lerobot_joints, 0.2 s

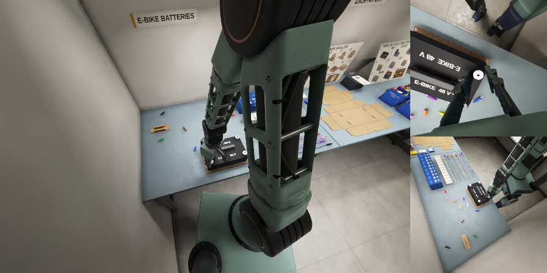R joints -31 24 -2 143 3 12 146, 282 142 102, 0 0 -100, -87 49 0, 34. Torso joints 448. Base. Camera -10 143 752, 56 6 -83, 10 -99 0
{"j1.pos": -31.0, "j2.pos": 24.3, "j3.pos": -1.6, "j4.pos": 143.2, "j5.pos": 2.8, "j6.pos": 12.4, "j7.pos": 146.4, "grip.pos": 24, "t1.pos": 447.6, "forward.pos": 0.0, "left.pos": 0.0, "turn_left.pos": 0.0}

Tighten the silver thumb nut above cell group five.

{"j1.pos": -25.2, "j2.pos": 24.4, "j3.pos": 4.4, "j4.pos": 143.2, "j5.pos": -8.7, "j6.pos": 12.4, "j7.pos": 134.2, "grip.pos": 24, "t1.pos": 447.7, "forward.pos": 0.1, "left.pos": 0.0, "turn_left.pos": 0.0}
